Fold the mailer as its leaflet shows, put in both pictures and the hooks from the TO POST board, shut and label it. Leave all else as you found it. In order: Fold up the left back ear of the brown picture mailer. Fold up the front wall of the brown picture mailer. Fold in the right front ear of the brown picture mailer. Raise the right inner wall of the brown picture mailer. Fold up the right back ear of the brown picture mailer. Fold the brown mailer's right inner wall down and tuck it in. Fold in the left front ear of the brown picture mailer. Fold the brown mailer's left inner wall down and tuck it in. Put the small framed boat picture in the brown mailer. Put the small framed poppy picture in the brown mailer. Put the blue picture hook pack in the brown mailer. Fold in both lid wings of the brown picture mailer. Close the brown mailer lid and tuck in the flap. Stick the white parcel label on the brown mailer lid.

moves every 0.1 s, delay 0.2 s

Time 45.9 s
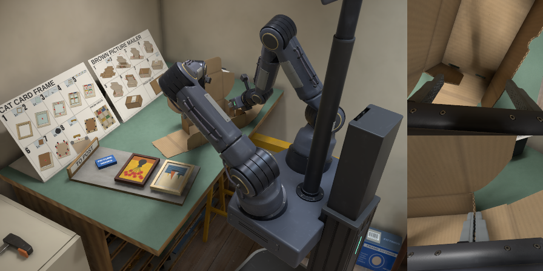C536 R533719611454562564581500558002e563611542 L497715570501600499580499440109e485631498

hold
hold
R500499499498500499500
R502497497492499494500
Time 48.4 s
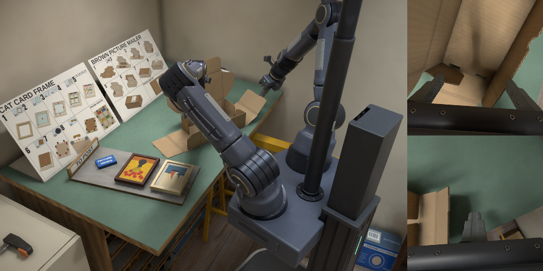C536 R569718630465590526577512562000e612606569 L497715571501600500580499441110e485631498

R483502490497506504540 L502509498
R480493487498504502540
R482480486501501498540 L501509498
R481473485501500498540
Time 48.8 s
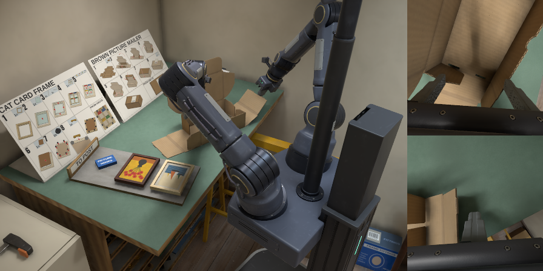C536 R563718627463589525580517558000e610605569 L497715571501600499580499441104e485631497

R479472484500500501540 L501509499501500501500
R481476488500496503540
R482481492499491505530
R482489493496490508500
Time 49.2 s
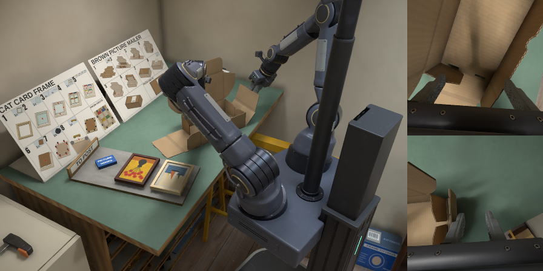C536 R555707621462589526579516560050e610601560 L497715570502600499580498440104e485631498

R481496491492491512500
R480502489491492514500
R480507489491492513500
R482512490492493511500
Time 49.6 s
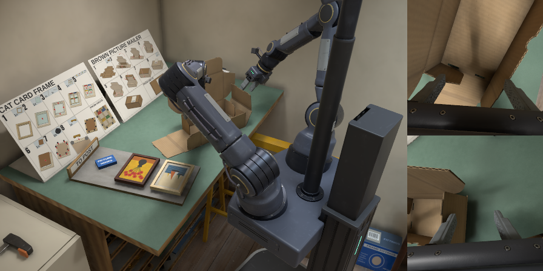C536 R547705618446584511566533567066e613603564 L497715570501600499580498440104e485631498

R486516492493494510500
R491517494495496508500e490512522
R493518495497497505500e490510517
R488514491
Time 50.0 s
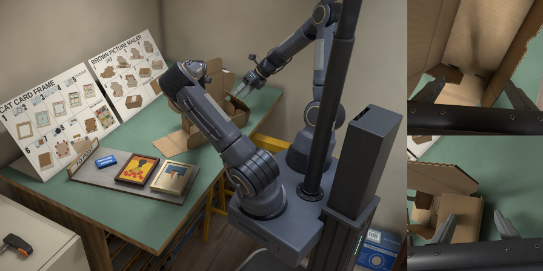C536 R540711614434575498554550568066e609608574 L497715570501600499580498440104e485631498

R482508486
R479503483
R479502483501501498500
R487503487504504493500
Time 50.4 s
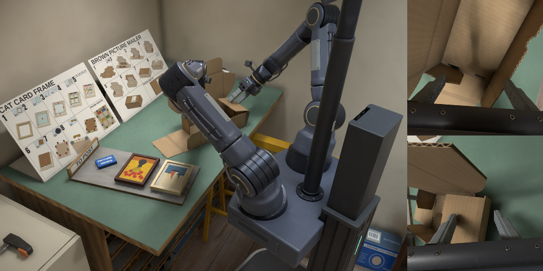C536 R533715610432574496552551568066e606610577 L497715570501600499580498440104e485631498

R495505492508507489500
R499507495510508486500
R501508496511508485500
R501509497512509487500
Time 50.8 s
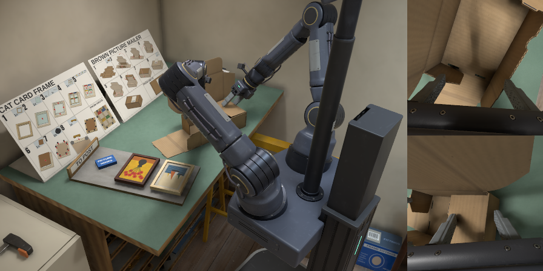C536 R530717606444582508564537567066e600607571 L497715570501600499580498440104e485631498

R501510498514509488500
R503509502515509489500
R506508505515509490464
R510510508512507494500
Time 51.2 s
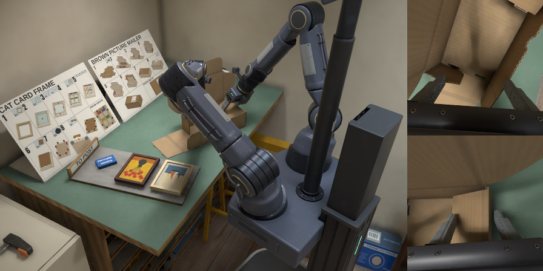C536 R530721605462587531577512563066e583604557 L497715570501600499580498440104e485631498

R512513510508503498460
R509510508504501500460
R505504504501500500460
R501500501500500500460
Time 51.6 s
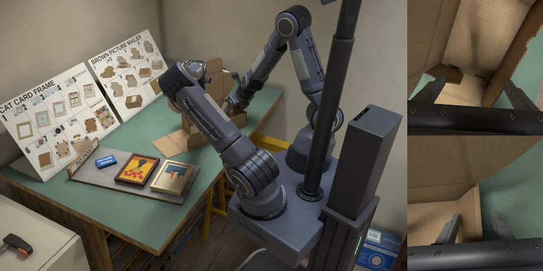C536 R534725609468584544581500558040e577607556 L497715570501600499580498440104e485631498

L500509499
hold
R504500503
hold
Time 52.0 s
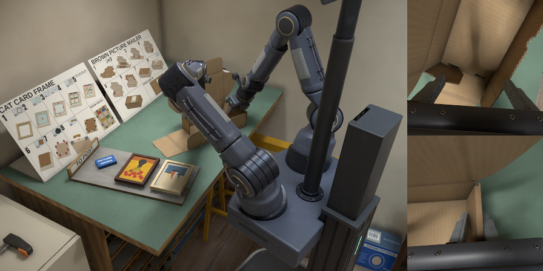C536 R533725608467584543581501558021e578606556 L497715570502600499580498441104e485631498

hold
hold
R500507500501499499497
R500511500500499500500
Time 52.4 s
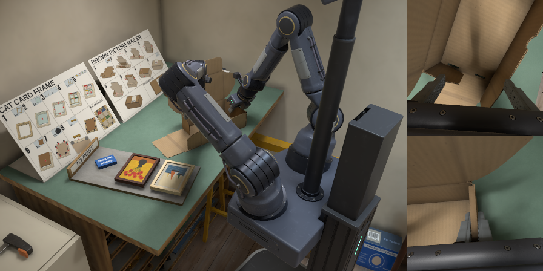C536 R534725609469584544582500558009e577606555 L497715570501600499580499441104e485631498

R500515500
R500518500500499500507
R501519499499499499507
R500514500
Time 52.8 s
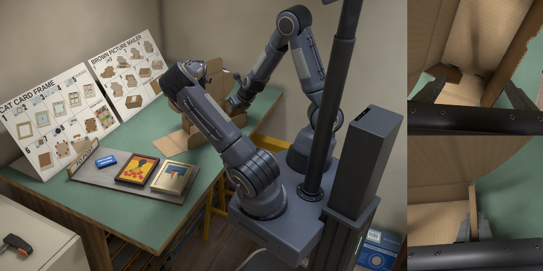C536 R535727609468584545582500558010e577608559 L497715570502600499580498441104e485631498

R500510500
hold
hold
R499506501 L501502498501500501460
R499504501 L502495495501501501460
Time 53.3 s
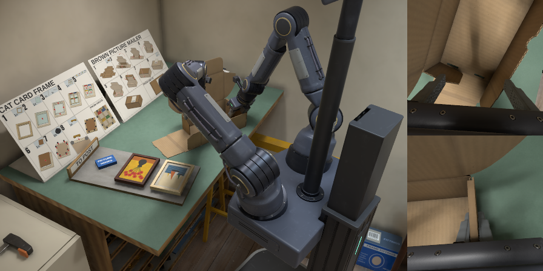C536 R535729609469585543582500558009e576609560 L497715570502600499580498441103e485631498

L501490487501504502460
L500487479501507501500
L498491469500510500460
L496497461500513500460
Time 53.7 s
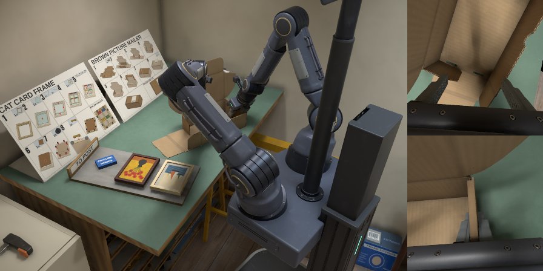C536 R535729609469585543582500558009e576609560 L498712566500600500578500438081e485627492

L495500460500515500460
L496500463500514500460
L497500471500510500460
L498499481500506500468
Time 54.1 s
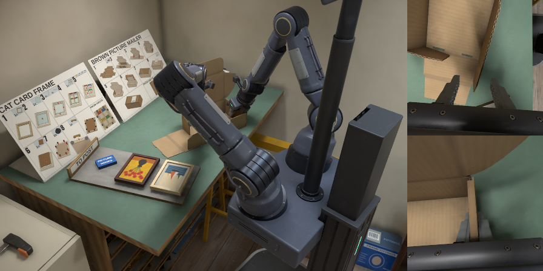C536 R535729609469585543582500558009e576609560 L495711551500600500565500424040e484621478

L499499491499503500500
hold
hold
L501500500500500500500
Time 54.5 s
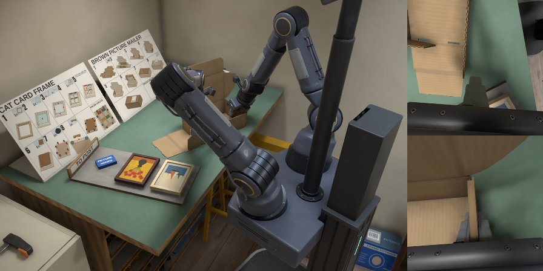C536 R535729609469585543582500558009e576609560 L494711544500600500558500419000e484620473

L501502500
L502510501500501500500
L501519503
L498526506500501500500
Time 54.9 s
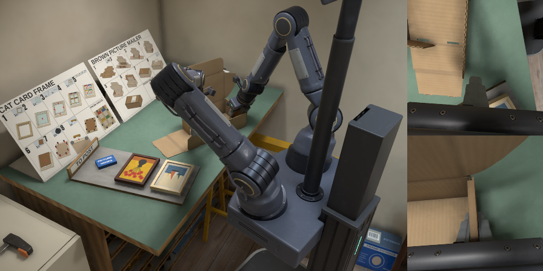C536 R535729609469585543582500558009e576609560 L495711544500600500558500419000e483620474

L494526511e488518515
L488517517
L485508523
L489502527
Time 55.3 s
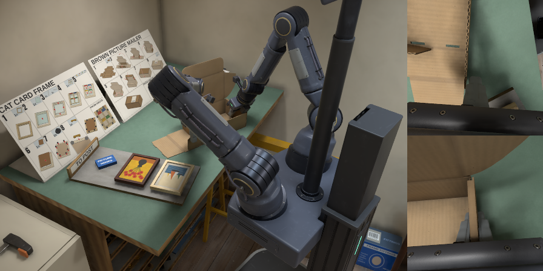C536 R535729609469585543582500558009e576609560 L493722547501600500557499418000e479627481

L496501530
L505500530
R499504500 L513499528
L520499523
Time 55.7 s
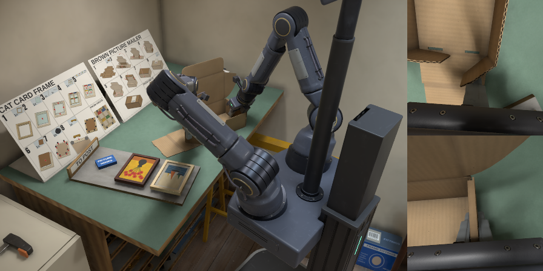C536 R535729609470585544582500557009e575609559 L489723559501600500557499418000e479633490

L525500518
L530500511
L531499504
L527499498
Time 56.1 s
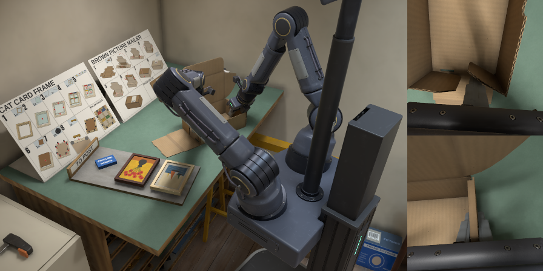C536 R535729609470585544582500557009e576609559 L498723568500600500557500418000e483634498

L521500494
L512500495
hold
L502500499
